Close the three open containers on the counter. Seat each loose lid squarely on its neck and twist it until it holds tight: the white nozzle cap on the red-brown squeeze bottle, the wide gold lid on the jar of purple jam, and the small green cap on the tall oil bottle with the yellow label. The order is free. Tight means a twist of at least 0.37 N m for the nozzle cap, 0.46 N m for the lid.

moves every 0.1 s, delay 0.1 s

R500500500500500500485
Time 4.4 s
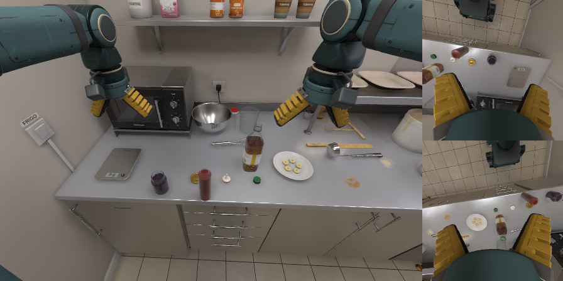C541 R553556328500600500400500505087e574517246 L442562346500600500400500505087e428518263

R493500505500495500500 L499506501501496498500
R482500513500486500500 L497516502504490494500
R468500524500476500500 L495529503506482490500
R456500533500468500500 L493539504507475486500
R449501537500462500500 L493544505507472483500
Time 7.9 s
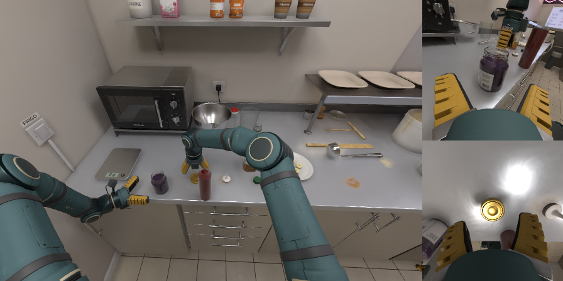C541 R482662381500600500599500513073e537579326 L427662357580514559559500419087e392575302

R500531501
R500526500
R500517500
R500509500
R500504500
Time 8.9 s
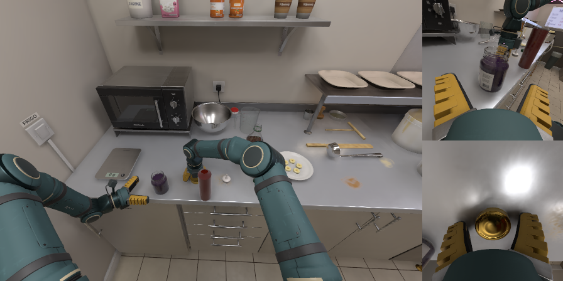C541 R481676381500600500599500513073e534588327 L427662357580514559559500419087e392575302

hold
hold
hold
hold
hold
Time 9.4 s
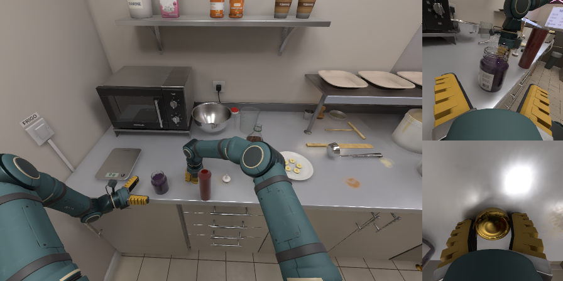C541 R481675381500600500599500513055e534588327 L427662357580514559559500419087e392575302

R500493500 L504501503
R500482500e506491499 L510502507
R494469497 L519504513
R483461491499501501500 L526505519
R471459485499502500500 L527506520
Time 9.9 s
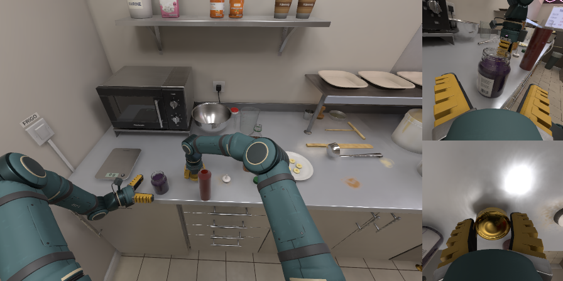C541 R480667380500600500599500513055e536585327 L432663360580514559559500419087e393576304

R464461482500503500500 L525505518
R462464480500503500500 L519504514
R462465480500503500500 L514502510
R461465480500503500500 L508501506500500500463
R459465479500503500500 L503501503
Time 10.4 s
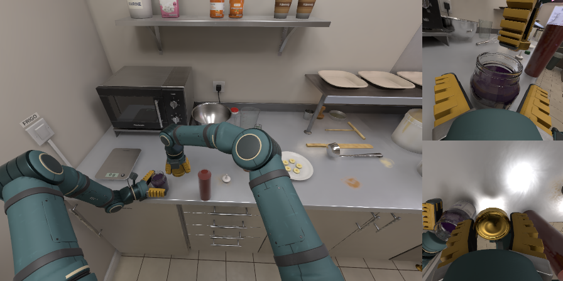C541 R462648371500600500600500508055e527574322 L442665368580514558559500419087e398580309

R462468480500503500500
R467473483 L500500500
R473481487500502500500
R479489489
R486496492
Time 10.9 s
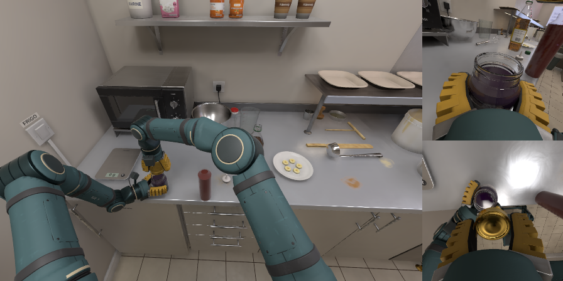C541 R445634362500600500600500504055e515568317 L443666368580514558559500419067e398580310

R492498496
hold
hold
hold
hold
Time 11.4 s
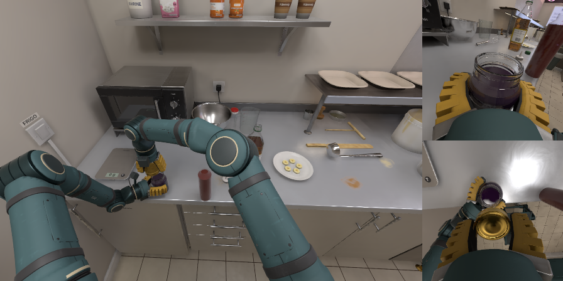C541 R442633361500600500600500504055e512568316 L443666368580514558559500419066e398580310

R499506507
R498513513
R497521516
R498524515
R499525509
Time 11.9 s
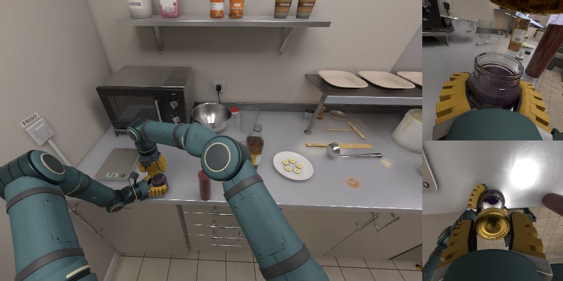C541 R441639365500600500600500504055e509574316 L443666368580514558559500419066e398580310

R500523504
R500518501
R500514500
R500509500
R500506500
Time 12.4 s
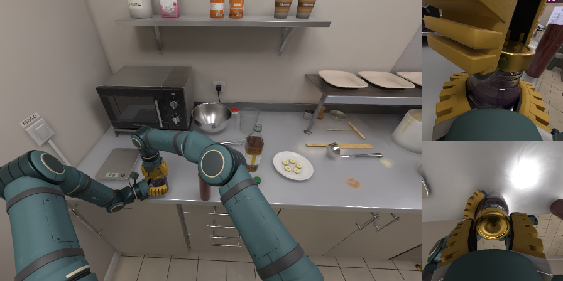C541 R441649367500600500600500504055e507581318 L443666368580514558559500419066e398580310

R500505500
R500505500
hold
hold
hold
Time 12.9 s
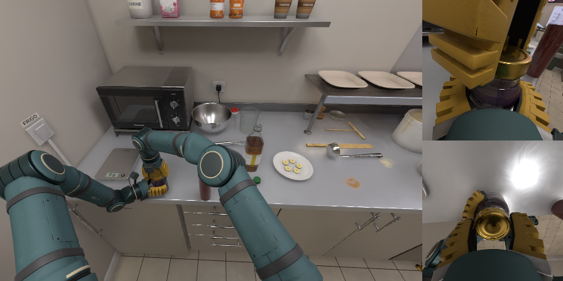C541 R441650367500600500600500504055e506582318 L443666369580514558559500419066e398580310

R501502499
R502501499
hold
hold
R500503500
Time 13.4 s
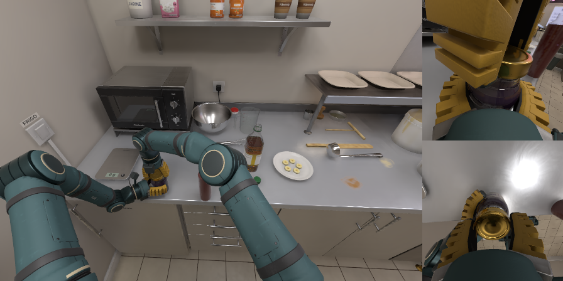C541 R441650367500600501600500504055e507581318 L443666368580514558559500419066e398580310

R500504500
R500505500
hold
hold
hold
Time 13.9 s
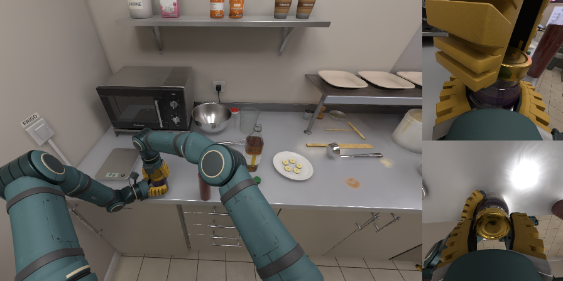C541 R441650367500600501600500504055e507581318 L443666369580514558559500419066e398580310

hold
hold
R500504500
hold
R500504501
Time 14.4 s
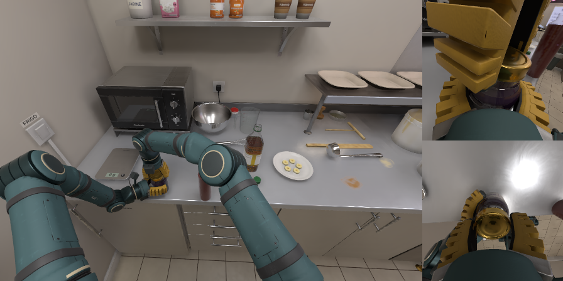C541 R441651367500600501600500504055e507581318 L443666369580514558559500419066e398580310

R500503501
hold
R501501499
R501503499499500500500
R501503499499500501500
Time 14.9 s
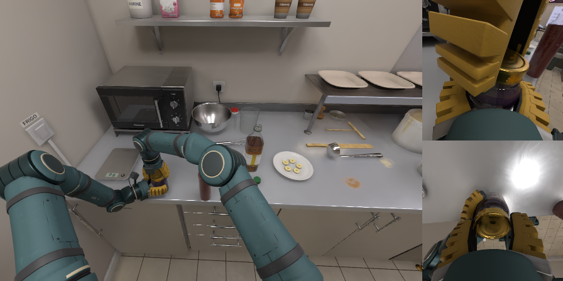C541 R441651367500600500600500504055e507582318 L443666368580514558559500419066e398580310

R500504500
R500504499499500501500
R500505499
R500505500499499500500
R499505499499499500500
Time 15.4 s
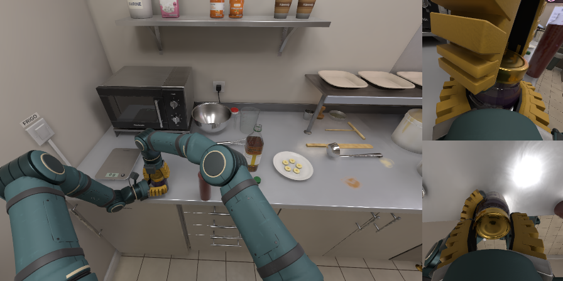C541 R441652367498600498600502503055e508582319 L443666368580514558559500419065e398580310

R499505499498500501500
R499505499498500501500
R499505499498499501500
hold
R500504499
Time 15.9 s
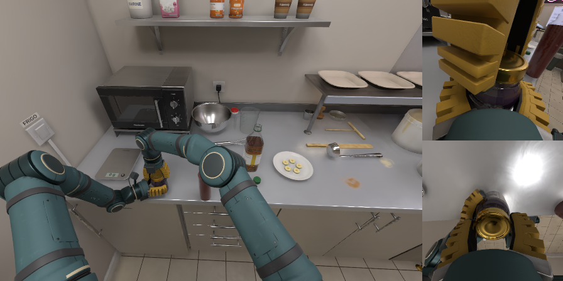C541 R441652367498600495600503504055e507584319 L443666368580514559559500419066e398580310

R500500500500500500500 L500500500500500500500
hold
hold
hold
hold
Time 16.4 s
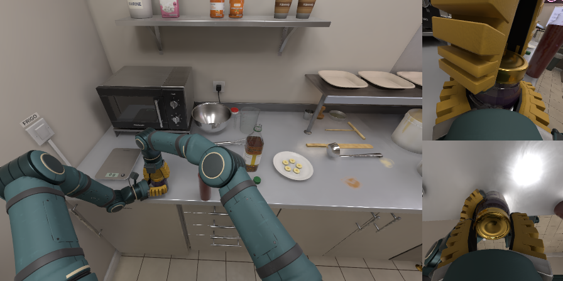C541 R441652367498600495600502504055e507584319 L443666368580514559559500419066e398580310

R500501500
R500503500500501500500
R500506500500504500500
R500507500500512500500
R500508500499521500500
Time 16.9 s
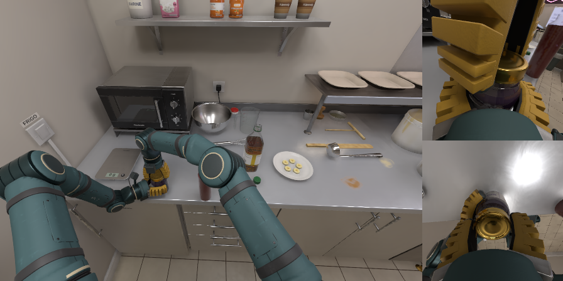C541 R441652367498600496600502500055e507584319 L443666369580513559559499419066e398580310

R500508500499532499500
R500508500499540498500
R500509500499544498500
R500509500499544498500
R500509500498545497500
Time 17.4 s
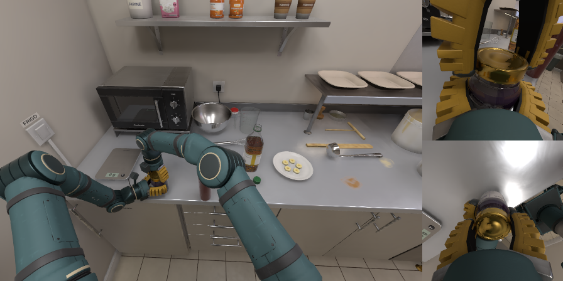C541 R441652368497600496582500442056e506582318 L443666369580513559559499419066e398580310

R500509500498544497500
R500508500498545497500
R500508500498545497500
R500509500498545497500
R500508500498544497500
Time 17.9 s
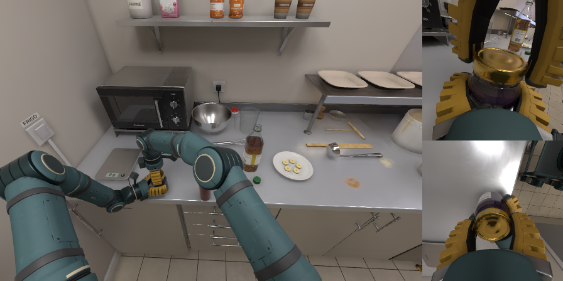C541 R441653367497600496517496402056e504580316 L443666369580513558559499419066e398580310

R500508500499544497500
R500508500498545497500
R500509500498546497500
R500509500498546497500
R500509501498545498500
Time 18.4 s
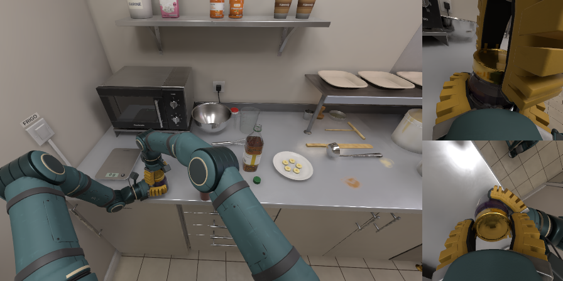C541 R441653367497600496444495417056e501578314 L443666369580514558559499419066e398580310

R500509501498545498500
R500509501498544498500
R500509500498545497500
R500508501498545497500
R500509501498545498500
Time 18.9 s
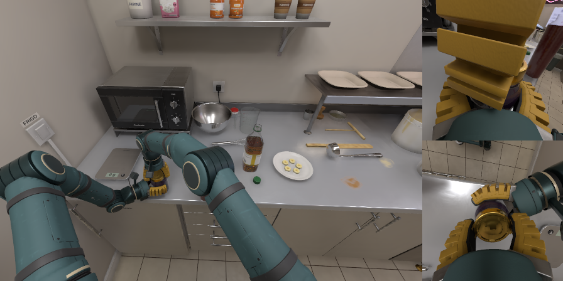C541 R441653367497600496402497481056e498577312 L443666369580514558559499419066e398580310

R501509500498546498500
R501509500498545497500
R501509500498545497500
R501509500498545497500
R501509500498545497500
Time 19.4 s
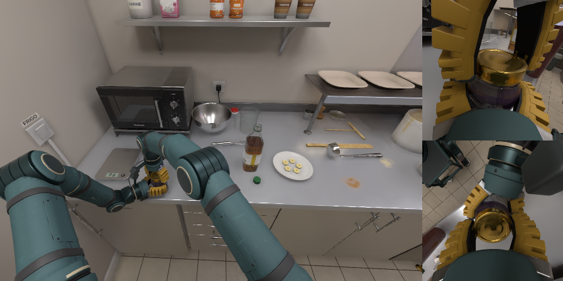C541 R441654367496600496417499555056e495576310 L443666369580514558559499419066e398580310

R500509500498545497500
R500509500498544497500
R500509500498541497500
R500509500498535497500
R500508500498529498500
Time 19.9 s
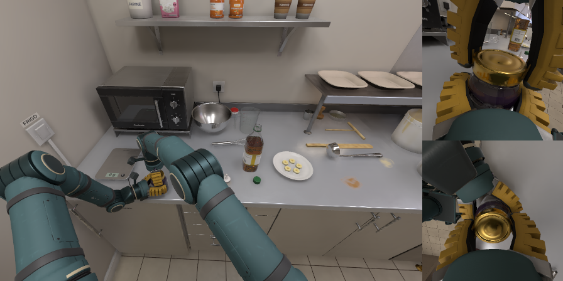C541 R441654367497600496475503597056e492576307 L443666369580514558559499419066e398580310

R500507500499524498500
R500507500499517499500
R500507500499510499500
hold
hold
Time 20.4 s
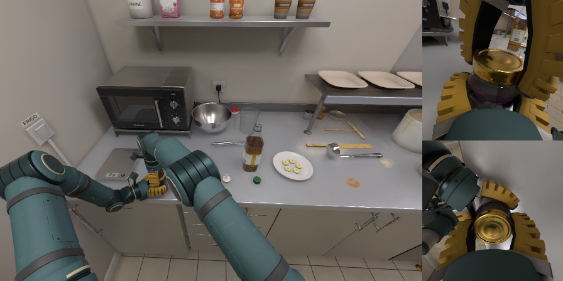C541 R441655367497600496502504600055e490577306 L442666368581514557558500419065e398580310

R500507500499503500500
R500508500499508499500
R500510500499513499500
R500509500499512499500
hold
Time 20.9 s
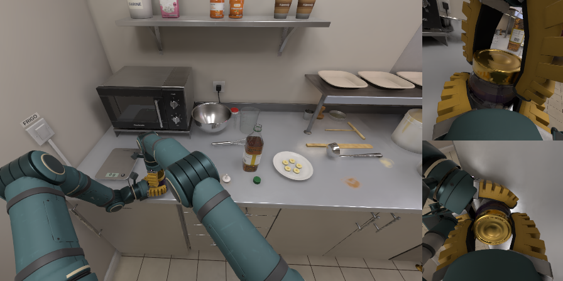C541 R441655368497600496512504599056e490577306 L442666368581513557558500419065e398580310

hold
R501504499499502500510 L501501501500498500515
R501501499499502500503 L500501500
R501500499
L499501500
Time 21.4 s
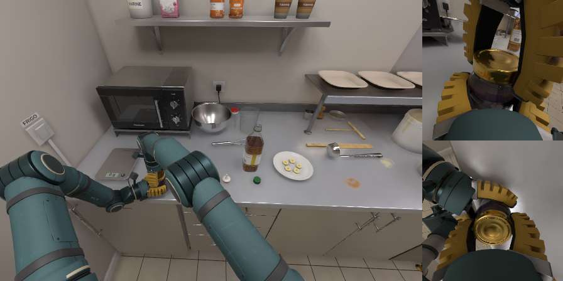C541 R441655367497600496514505599059e490577306 L442666368581513558558500419065e398580310

hold
hold
hold
hold
R500487499500501500517 L489498491
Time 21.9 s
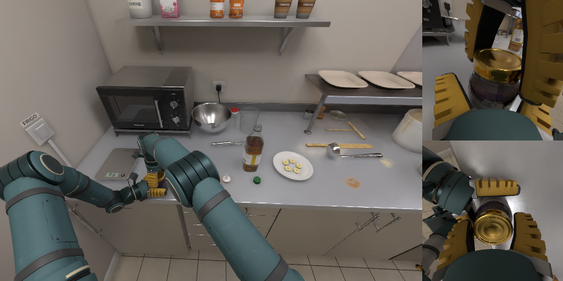C541 R441655367497600495515505599063e490577306 L442666368580513559559500419087e398580310

R502476497502501501500 L478495483
R507477489505503504500 L472490479499500501500
R513490479508506506500 L476486481499501503500
R517497476509507508500 L479485483499501504500
R519499473510508509500 L484479486499501505471
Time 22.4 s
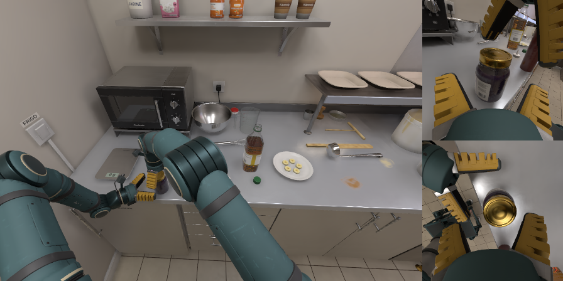C541 R445648361491600504521498598081e492562301 L432662360580516558559500419087e394575304

R522502468512509511500 L495466493498501508500
R525504463514510513500 L507453500497501512500
R529506459515511515500 L514443503496502515500
R531507456515512517500 L516440504495502517500
R533508457515513518500 L522442506494503518500
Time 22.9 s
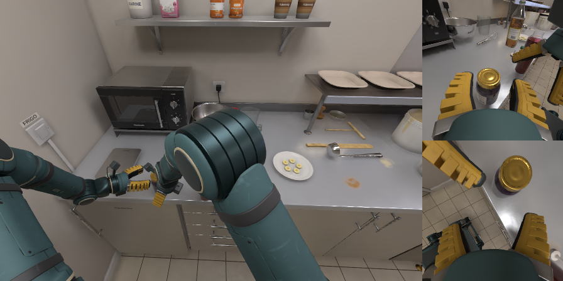C541 R457650344472591530540483590081e502540289 L432640358576534555557508418059e401552295

R535508462515512519500e535492513 L531448508494504519500
R536508473514511520500e533504525 L543461511494504519500
R537508483514510521500e530516534 L552474514493504519500
R539508497513509522500e530527542 L558488516493504518500
R542509508513508523500e533537546 L561495517494504517500
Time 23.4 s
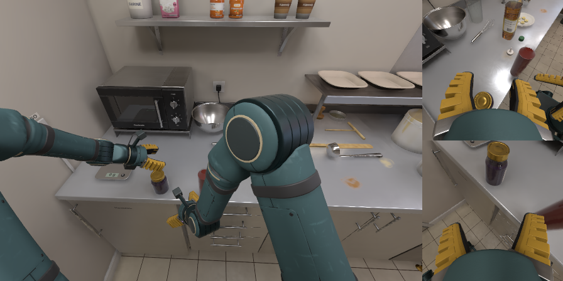C541 R475653329453567558564480574081e519538296 L453619363563563545547516413059e418529282

R545509519513507523500e538544546 L562499516494505516500
R546510525513506523500e544549543 L562500516494505515500
R543509526511505522500e555549537 L563500516493505515500
R538509523510504519500e562547529 L563501515493505516500
R530507518508503515500e558539518 L564505515492506517500
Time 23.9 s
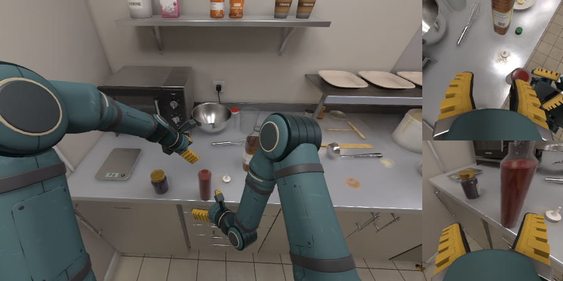C541 R497657338441532574577494563081e540558317 L484619371546583532534517408059e441526290

R521505512506501511500e539527509 L560513514492506517500
R512502507503500506500 L553528512491507517500
R505501504501500503500 L542541510491507517500
L530553507491506516500
L523558505492506514500
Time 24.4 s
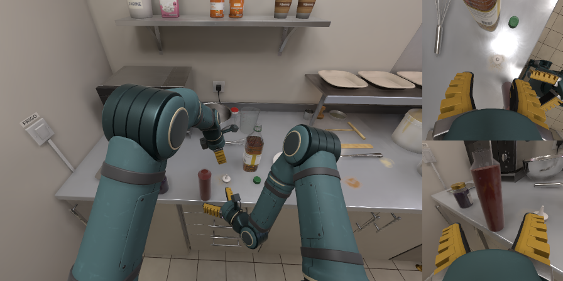C541 R505659343439518577579501562081e557570322 L511631378521597514518511402059e477537301

L516556503492506512500
L513548503493505510500
L510537502495504508500
L507525501496503506500
L503514501
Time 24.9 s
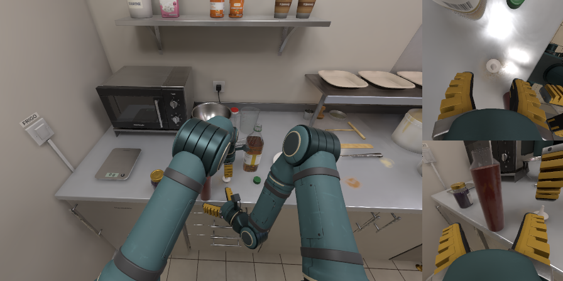C541 R505659343439518577579501562081e557570322 L518656379503600501508501400059e495559311

R500500500 L501507500
L500502500500500500500
L501500500
hold
hold
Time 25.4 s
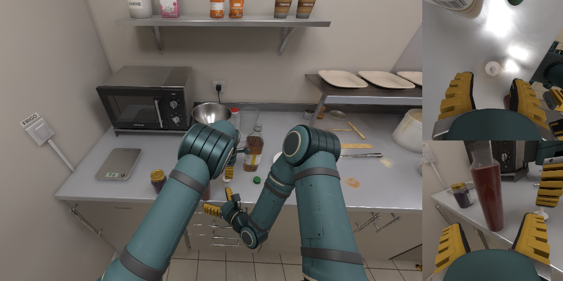C541 R505659343439518577579501562081e557570322 L519658379500600500507500400059e497563312

L499513499
L499526498
L500534498
L501530500
L500524500
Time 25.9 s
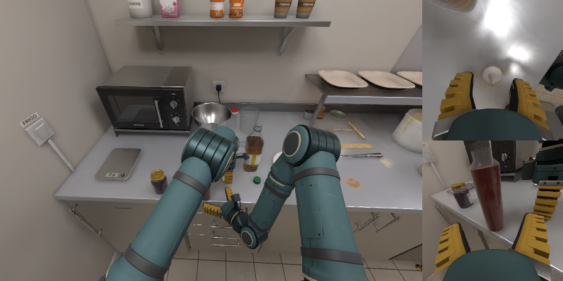C541 R505659343439518577579501562081e557570322 L519668379500600499507499400059e498568314

L499518499
L500509500
L500504500
hold
hold
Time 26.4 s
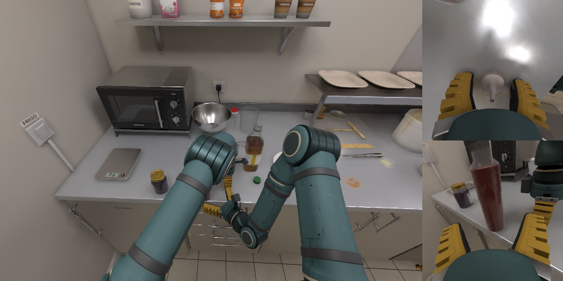C541 R505659343439518577579501562081e557570322 L519675379500600500507500400059e499573316

L501501501
L501502501500500500460
L501502500500500500460
L500500500500500500460
hold
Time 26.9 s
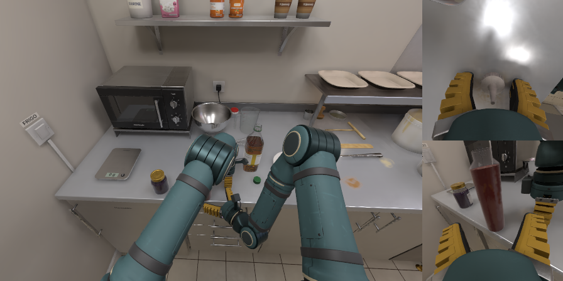C541 R505659343439518577579501562081e557570322 L519675379500600500507500400059e499573316

hold
L500500500500500500468
hold
hold
L500500499
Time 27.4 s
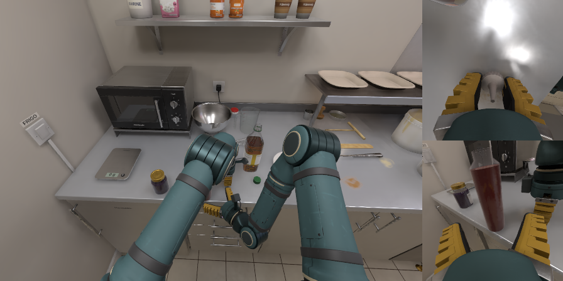C541 R505659343439518577579501562081e557570322 L519675379501600500507500400034e499573316

L500490499
R499500501 L499476499500499500500
R495501506501500500500e504504501 L495460497500496500500
R489503513e507508502 L490452492500493500500
R484506522e501509503 L486448489500491500500
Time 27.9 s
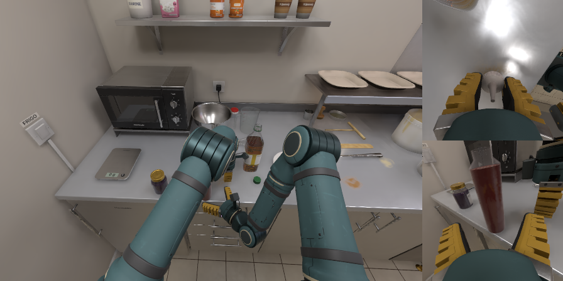C541 R503659345439518577579500562081e558571322 L518663378501600500511500401034e498566314

R480507527500501500500 L483449487499489500500
R479507526 L481448486499488501500
R482506522e495509504 L481449485499487501500
R487504516501500499500e502509503 L481449483500487501500
R493503511501500499464e505508502 L478452482500487500500
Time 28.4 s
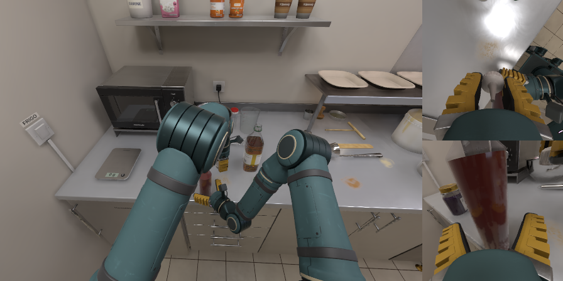C541 R494663357440517578579500561081e556576324 L509637371501600500531500405034e493546302

R497502505500500500500e504505501 L472458477499486500500
L467468474499486500500
R500500500 L466481473499488501500
L469493474499490501500
R500500500 L475499480500492501500
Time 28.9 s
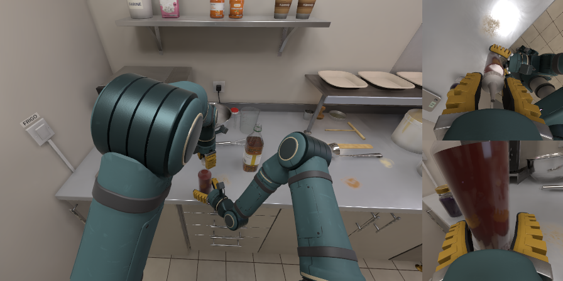C541 R493663359440517578579500561058e557578325 L494621359501600500551499414034e484529289

L483500486500495500500
L491500492500498500500
L496500496
hold
hold
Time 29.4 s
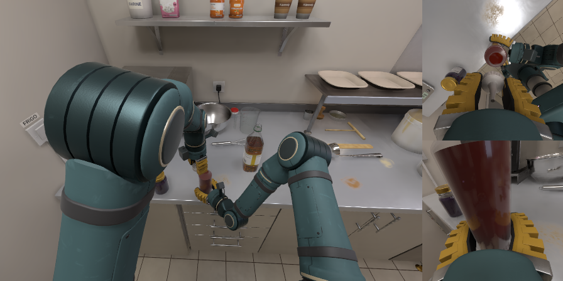C541 R493663359440517578579499561051e557578325 L487621353501600500557500418034e479525284

hold
L505506503
L511511506
L514515507
L513515507
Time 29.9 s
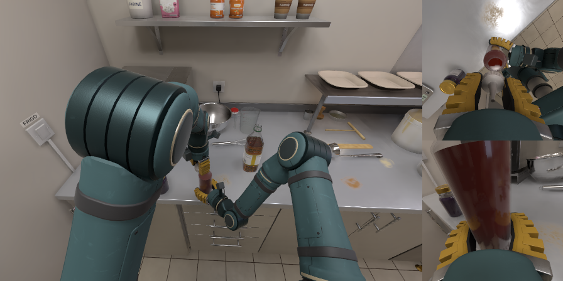C541 R493663359440517578579499561051e557578325 L490624355500600500557499418034e481527285

L507513504
R500500500 L503511502
L501508500
L501507500
L500505500
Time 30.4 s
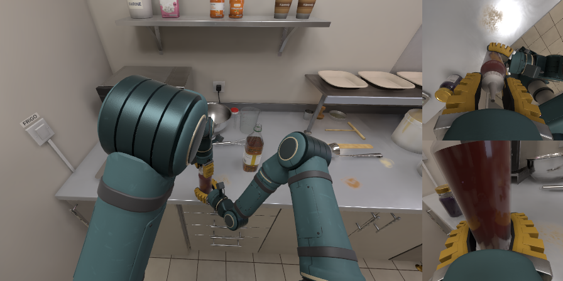C541 R493663359440517578579499561051e557578325 L493630356501600500557500418034e484530289

L500506500
hold
hold
hold
L500504500
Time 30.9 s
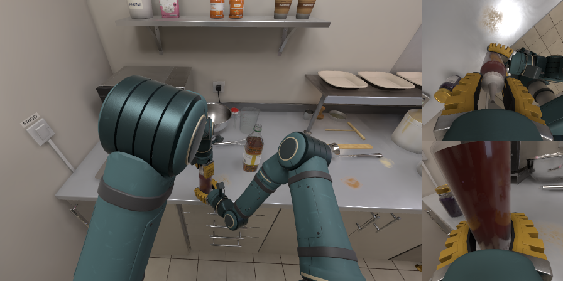C541 R493663359440517578579500561051e557578325 L493630357501600500557500418035e484530290

L501502500
hold
L501503500
L501505500
L501506500
